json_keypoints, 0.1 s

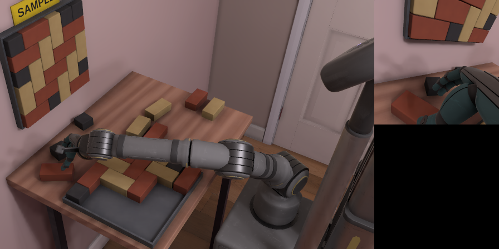R 605 286 75, 42 28 -86, 62 -78 5, 49, tips 13 9 105, 18 71 105, 3 70 105. Base. Camera -24 886 940, 31 -69 -66, -88 -47 7
{"arm": {"points": [553.8, 252.5, 178.3, 583.5, 313.2, 73.3, 626.1, 259.2, 76.7], "thumb": [12.5, 9.1, 104.8], "index": [18.1, 70.6, 105.4], "middle": [3.3, 70.4, 105.4]}, "base": [0.0, 0.0, 0.000]}

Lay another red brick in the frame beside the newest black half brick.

{"arm": {"points": [571.3, 258.1, 158.8, 610.1, 323.2, 59.5, 647.8, 265.3, 60.3], "thumb": [12.6, 8.9, 104.9], "index": [18.0, 71.0, 105.4], "middle": [3.3, 71.1, 105.5]}, "base": [0.1, 0.0, 0.000]}
